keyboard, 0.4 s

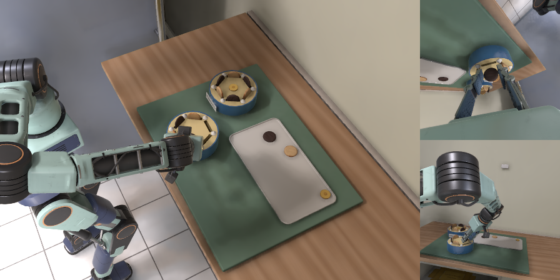R -44 1071 749, 7 77 63, -99 0 11, 40. Camera 1180, 1 82 58, 100 -1 0

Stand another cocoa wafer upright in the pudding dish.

> f12 s3 x1
